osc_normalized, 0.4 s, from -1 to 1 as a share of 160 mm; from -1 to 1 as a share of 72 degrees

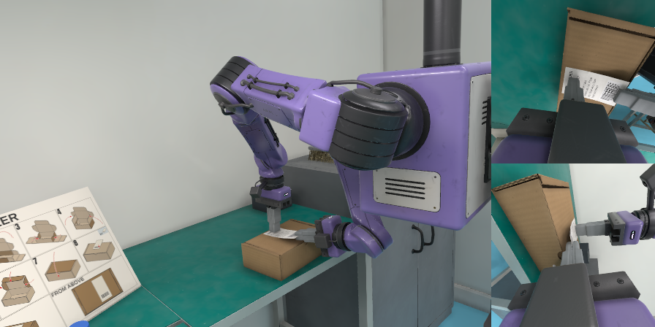R 401 -7 85, 98 0 -20, 20 0 98, 0. L 496 -6 87, 3 0 -100, -100 -1 -3, 0. Base. Camera -206 752 504, 71 -67 -21, -70 -71 -9

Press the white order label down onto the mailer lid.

[-0.004, 0.002, 0.004, 0.001, -0.001, -0.002, 0.68, 0.001, 0.000, -0.022, 0.000, 0.000, 0.000, 1.00, 0.000, 0.000, 0.000]
